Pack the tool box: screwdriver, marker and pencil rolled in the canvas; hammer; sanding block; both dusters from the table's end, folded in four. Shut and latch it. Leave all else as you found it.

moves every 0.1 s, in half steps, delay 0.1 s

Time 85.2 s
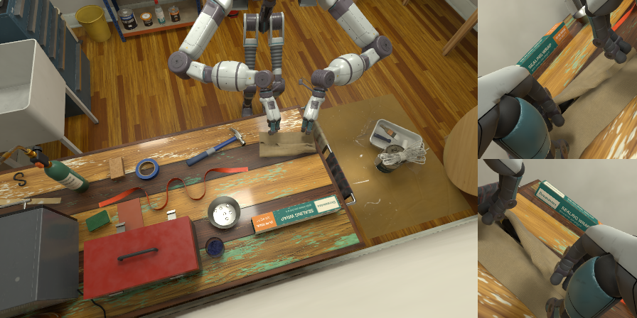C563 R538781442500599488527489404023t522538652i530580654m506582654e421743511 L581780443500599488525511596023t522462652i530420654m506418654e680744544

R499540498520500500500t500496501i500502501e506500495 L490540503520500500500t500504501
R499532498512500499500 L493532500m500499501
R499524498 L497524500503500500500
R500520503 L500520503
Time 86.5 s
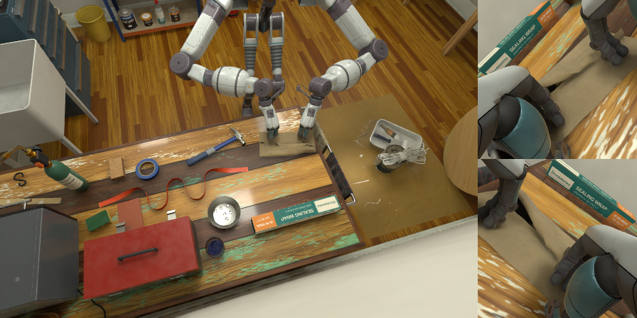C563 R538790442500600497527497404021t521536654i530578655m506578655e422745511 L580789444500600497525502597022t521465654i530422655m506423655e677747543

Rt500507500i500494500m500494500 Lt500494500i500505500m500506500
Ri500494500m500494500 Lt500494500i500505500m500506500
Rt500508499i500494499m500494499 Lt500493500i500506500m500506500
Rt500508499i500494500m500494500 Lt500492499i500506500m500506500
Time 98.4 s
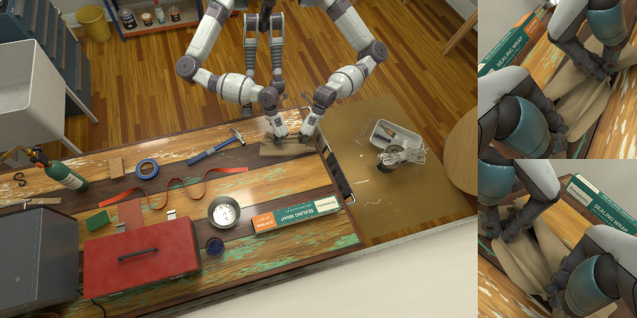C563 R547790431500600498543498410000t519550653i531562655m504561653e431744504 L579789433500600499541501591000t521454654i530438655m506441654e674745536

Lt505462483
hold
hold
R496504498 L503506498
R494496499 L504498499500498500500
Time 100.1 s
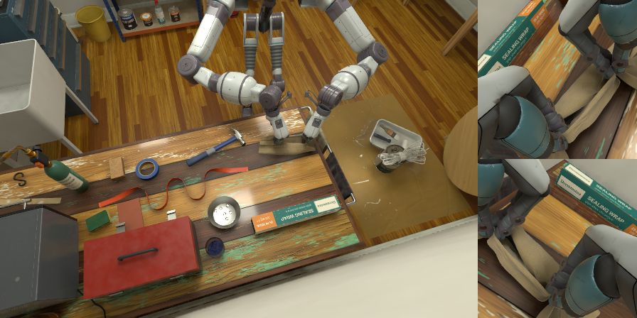C563 R546778425501598518535517408000t519550653i531562655m504561654e437735497 L580777427499598518534483593000t521454654i530437655m505442653e666738524

R490496493504500502500 L511494494
hold
hold
L512502499502500499500
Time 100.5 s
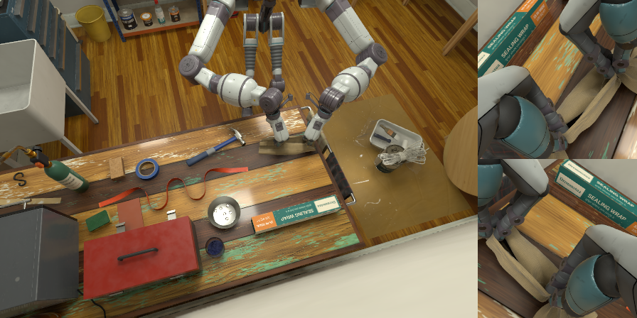C563 R546777424501598521535519408000t519550653i531562655m504561654e438735496 L581776426499598520534481592000t521454654i530437655m505442653e666737523

hold
R488502497
hold
hold
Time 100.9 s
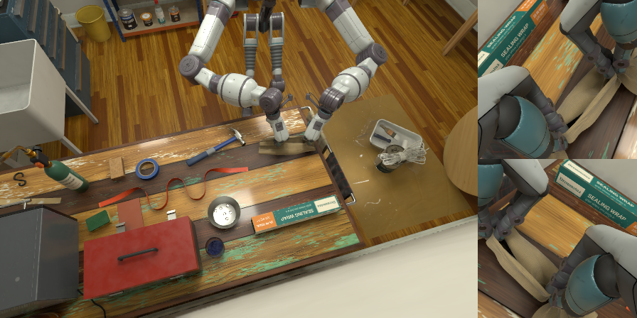C563 R546777424501598521535519408000t519550653i531562655m504561654e438735496 L581776425499598521534480592000t521454654i530437655m505442653e666737523

R492500483507500502500 L507498487507500500500e493486485
R494500469515500503500e523482480 L507496472514500499500
R498500464518500501500e532478476 L505496464519500498500
R499500466518500501500 L502498466519500498500
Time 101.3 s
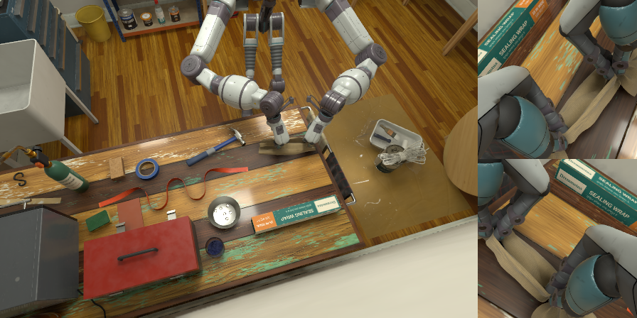C563 R547777420500595530535528411000t519550653i531562655m504561654e443733493 L580776421499596530533472590000t521454654i530437655m505442653e661735517

R496500465518500501500 L503498468519500498500
R497504467518500501500 L504500469519500498500
R497508467518500501500 L504502466518500501500
R496508465517500502500 L504506466518500501500
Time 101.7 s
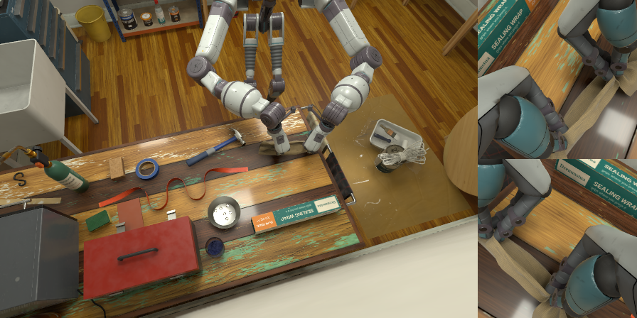C563 R547777413500590543535540415000t519550653i531562655m504561654e452730489 L580775415499590543533460585000t520453654i530437655m505442653e651731509

R496508465517500502500 L504508466517500499500
R496512468516500501500 L504510469516500498500
R496514468516500501500 L504510469514502499500
R495512471514500502500 L504510469514502499500
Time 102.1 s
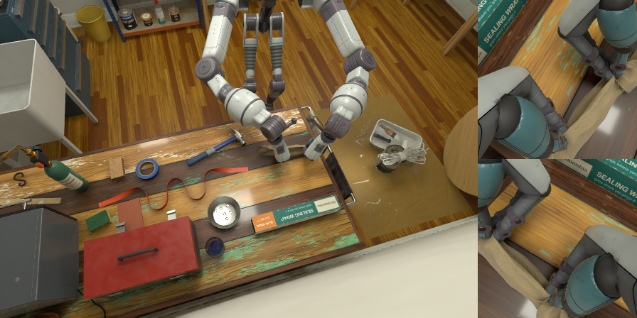C563 R547780407500584554535551421000t519551653i531562655m504561654e463728485 L580777408499584554534449579000t520453654i530437655m505442653e640728501

R497506480508500501500 L505506481509500498500
hold
hold
hold
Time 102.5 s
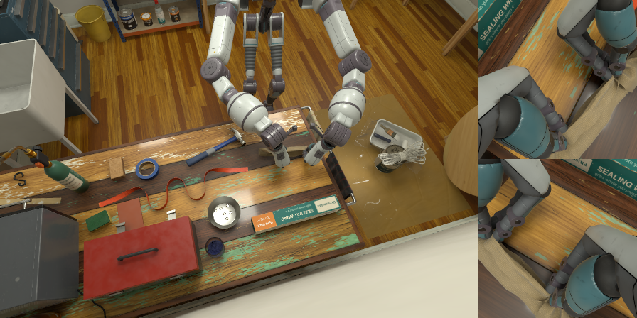C563 R547781405500582557535554423000t519551653i531563655m504561654e467727483 L580778406499582557533446577000t520453654i530438655m505442654e635726499

R494500499
hold
hold
hold
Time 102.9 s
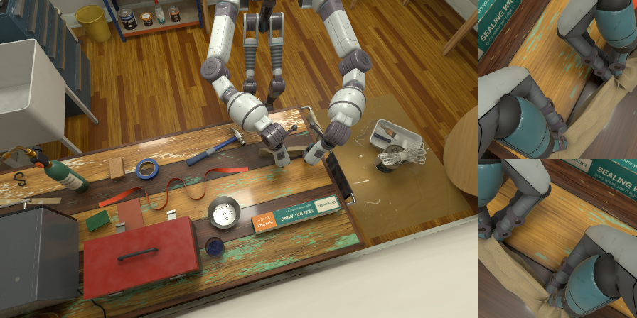C563 R547781405500582557535554423000t519551653i531563655m504561654e467727483 L580778406500582557533446577000t520453654i530438655m505442653e635726499

hold
hold
hold
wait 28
R496506488503500500500 L503506490503500500500
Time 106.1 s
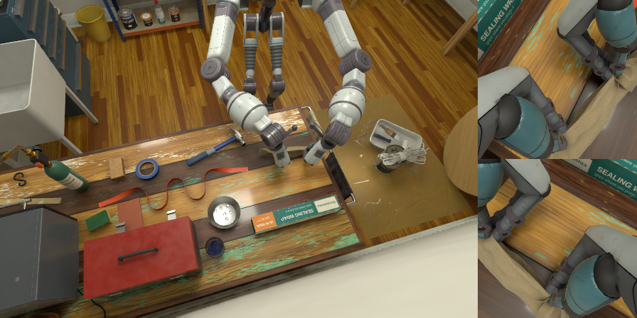C563 R547781405500582557535554423000t519551653i531563655m504561654e467727483 L580778406500582557533446577000t520453654i530437655m505442654e636726499

R497514480506500501500 L501514479506500501500
R498518474508498501500 L501518474507500500500
R498518474507498500500 L502516476507500500500
R497514480506500501500 L501516479507500500500
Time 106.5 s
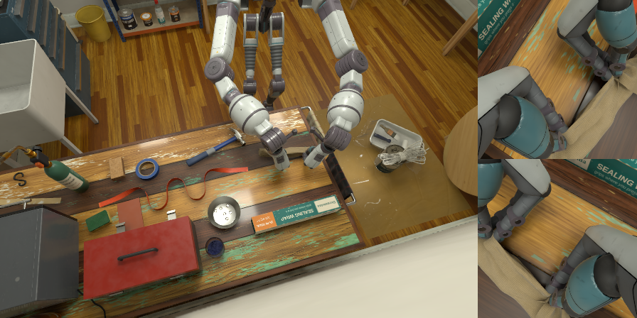C563 R547784401500579561535557426000t519551653i531563655m504562654e476725482 L580781402499580561533443575000t520453654i530437655m505442654e626724495

R496514485504500502500 L502518483
R498516484504500502500 L502520486504502499500
R498514484 L502520486
R498508491 L500512490502500499500
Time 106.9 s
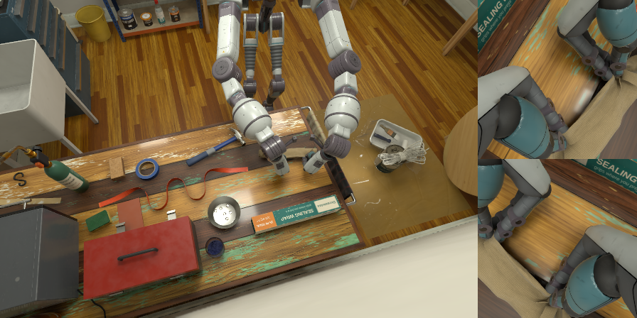C563 R547787397500577564535560428000t519551653i531563655m504562654e484723481 L580785399499577564534440572000t520453654i530437655m505442654e616721491

hold
hold
L503500500
hold
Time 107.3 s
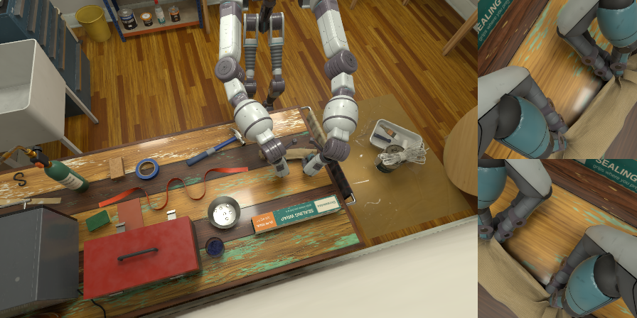C563 R547787397500577564535560428000t519551653i531563655m504562654e484723481 L580786398499576564533439572000t520453654i530437655m505442654e615721491

hold
hold
hold
R496498498496500501500t506534484 L503500500493500500500i498525488m502509495
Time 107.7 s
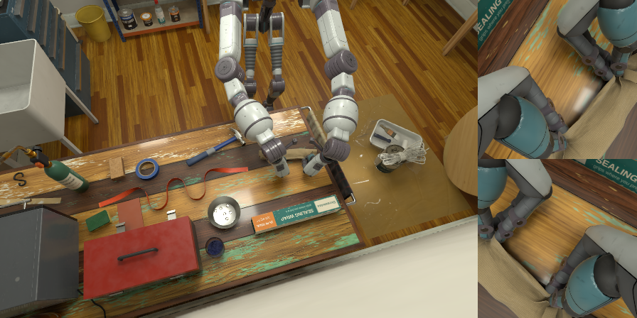C563 R547787397500577564535560428000t519551653i531563655m504562654e484723481 L580786398499576564533439572000t520453654i530437655m505442654e615721491

R496498498490500500500t505524489i498485493m502496496 L502498499487500500500t504474489i499515493m502502497
R498496497487500500500t503503497i499504500m502508499 L502498499487500500500t502494497i500496500m501490500
R498496497484500499500t502487500i498508498m501515500 L502498499487500500500t501509500i499492498m501483501
R496496498484500499500t502484501i498515500m501516501 L502500499486500501500t501513501i499485500m501483501
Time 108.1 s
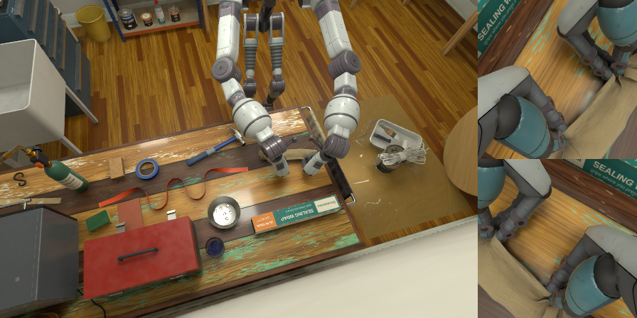C563 R547787396499582558535554424000t519551652i531566655m505567653e477725482 L580786397500581558533445577000t520451652i531433655m505435653e623724494

R497498500487500500500t502484502i499516499e464504505 L500498500486500501500t501514501i499485499m501488501e541510517
R502496499487500500500t500494501i500509501m500504501 L499496498486500501500t500506500i500492500
R503496498486500498500t500499500i501501500 L499498498486500501500t500501500i500499500m500499500
R499502496482500499500t500502500m500499500 L501504494483500501500t500499500
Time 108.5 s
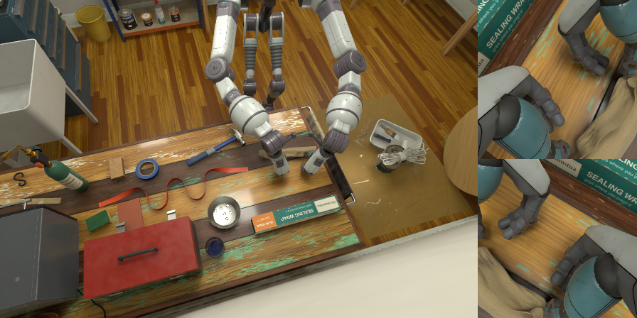C563 R547787395499587549535546418025t521535653i529581655m506580655e470727483 L580785396500587549533454582024t522464653i530420654m506420655e631727497

R497502490477500500500 L500504490477500500500
R496502488477500500500 L499504488476500501500
R499504488477500500500 L499504488476500501500
R499504488476500498500 L501506489474500499500
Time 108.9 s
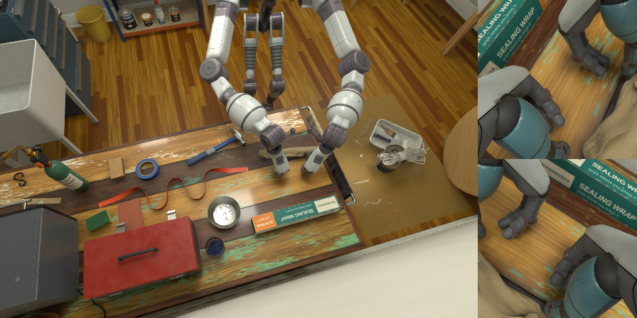C563 R546787392499594534535532412022t521537653i530579655m506580655e463729485 L580787394500594534534468589023t522464653i530421655m506421654e638731502

R499504488476500498500 L501504489474500499500
R496504485477500500500 L502504486478500501500
R497504482480500500500 L499502483481500502500
R497502482482500499500 L501502482482500499500
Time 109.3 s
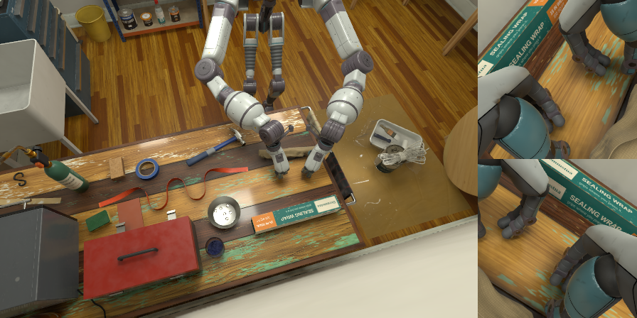C563 R546788389500599517535516408022t521537653i530579655m506579655e457732488 L580787390500599517533484593023t522464653i530421654m506421654e643735506

R495500481482500499500e481502505 L501502482482500499500
R497500482482500499500 L499502483482500499500e513506510
R495496484483500501500 L501498484483500501500
R491478494490500500500 L506478495488500501500
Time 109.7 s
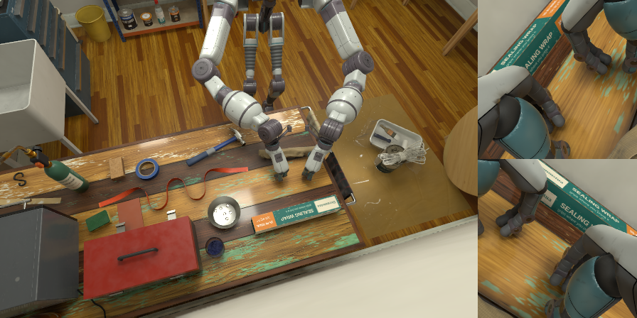C563 R545788384500600503535503406022t521537653i530579655m506579655e454733489 L580788385500600503533497594023t522464653i530421654m506421654e646736508

R485460507 L510460507
R481446512 L514448512
R482446516 L512448516
R477454530500500500500 L517454529
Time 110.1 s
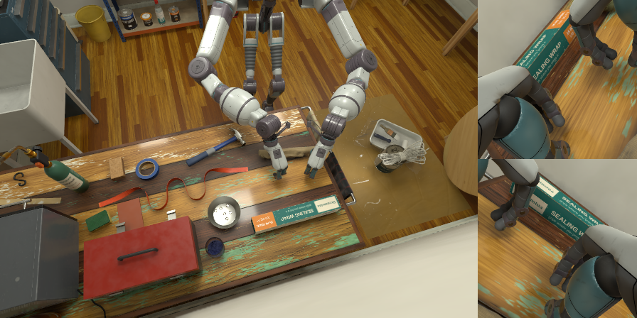C563 R542779385500600500535500406022t521537653i530579655m506579655e448730490 L583779386500600500533500594023t522464653i530421654m506421654e651734510

R472460546 L521460544
R467464556e439486519 L523464553e553486530
R468460557 L521462554
R470460556 L521462554
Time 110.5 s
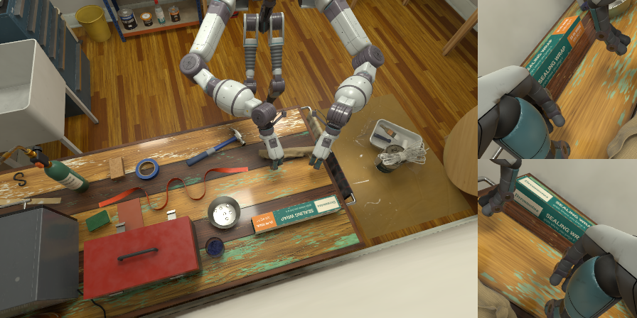C563 R535770395500600499535499406022t521537653i530579655m506579655e436727494 L587770396500600499533501594022t522464653i530421654m506421654e662731516

R472466552 L520466550
R482480532 L513480530
L504494509
hold
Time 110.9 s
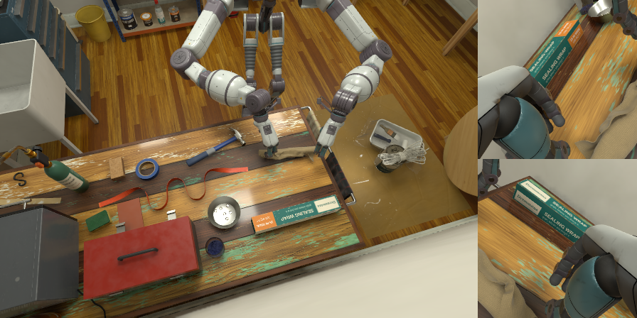C563 R531764404500600499535499406022t521537653i530579655m506579655e429726497 L591764405500600499533501594022t522464653i530421654m506421654e667730520

L500502497
hold
hold
R500498503 L500498503
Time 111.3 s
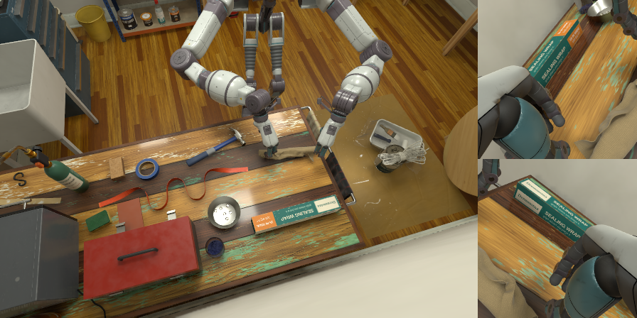C563 R531764404500600500535500406022t521537653i530579655m506579655e429726497 L591764404500600500533500594022t522464653i530421654m506421654e667730520

R501498502
L500500500
R500500500
hold
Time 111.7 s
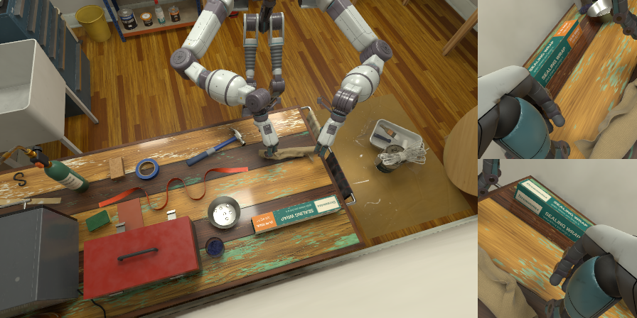C563 R531764404500600500535500406022t521537653i530579655m506579655e429726497 L591764405500600500533500594022t522464653i530421654m506421654e667730520

hold
R516508505494502499500t500497500i500503500m500503500 L498508497497500500500t500504500i500496500m500496500
R533516510490504500500t500493500i500507500m500507500 L498518494494500499500t500507500i500493500m500492500
R541520514490504500500t500490500i500510500m500509500 L497524492492500499500t500510500i500490500m500490500
R540518512489504499500t500489500i500510500m500510500e514516499 L498522491492500499500t500510500i500490500m500490500
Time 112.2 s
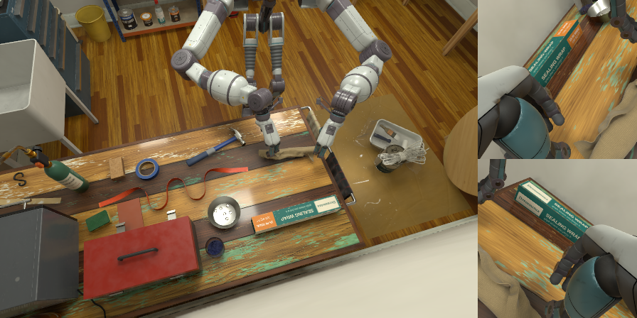C563 R535766405500600496533496406032t521532653i530584655m506584655e432729497 L590767404500600497533503594033t521469653i530415654m506415654e667732521

R538520514489504499500i500507500m500507500e514516499 L497522492493500500500
R538520514489504499500 L497522492493500500500
R538520514487504500500 L497522492493500500500
R540518512488504501500 L497522492493500500500
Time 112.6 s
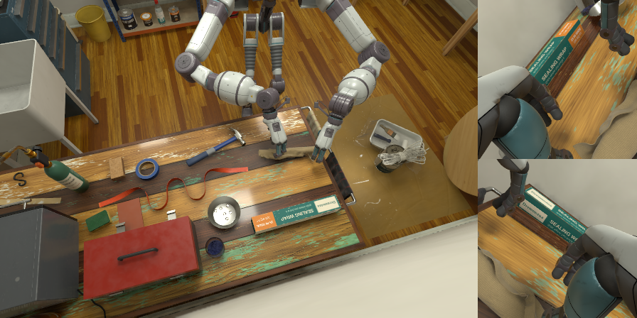C563 R544770408501599487530488405049t521523653i530593655m506593655e435734497 L590771402500600492533508594049t521477653i530407655m506407654e667735522

R540520512490504500500 L497524492492500499500
R537520512489504499500 L497524492492500499500
R522522503 L494528495
R505526494e507506500 L493534498
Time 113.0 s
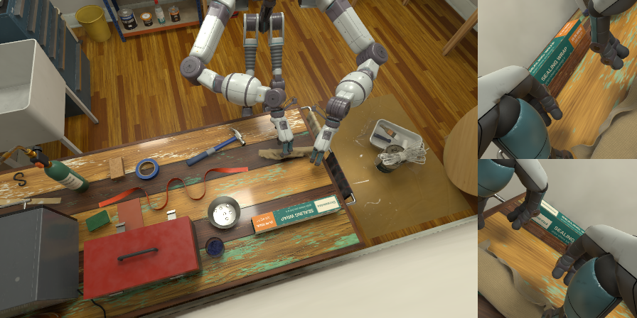C563 R552775410501598479527480406049t521523653i530593655m506593655e440739497 L589776400500599486533513593050t521477653i530407655m506407654e666738523

R499526488 L492538496
R500524487 L492534496e493508500
R499516483 L487522493
R496506475 L483508488
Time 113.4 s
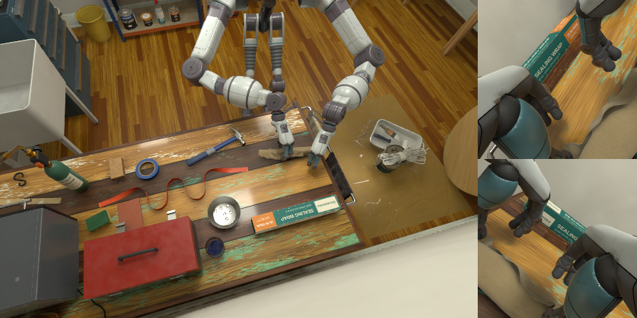C563 R552780407500598479527480406049t521523653i530593655m506593655e441739497 L587784399500599486533513593050t521477653i530407655m506407654e663741523

R497504472 L479504486
R497506472 L478504484
R495506471 L479504483
R493506470 L481504485
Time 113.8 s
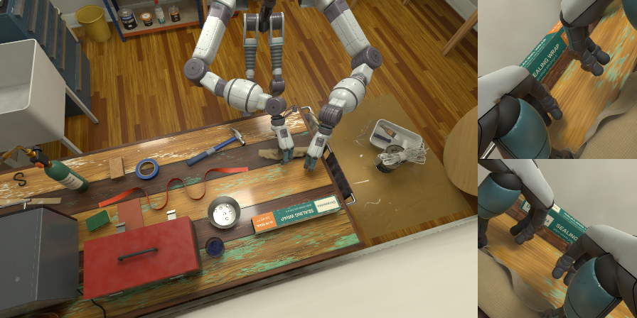C563 R551781401500598479527480406049t521523653i530593655m506593655e443739496 L582785396500599486533513593050t521477653i530407655m506407654e659741520

R493506470 L479504483
R494506472 L481504482
R493508470 L481504482
R491508469e507492492 L485504484
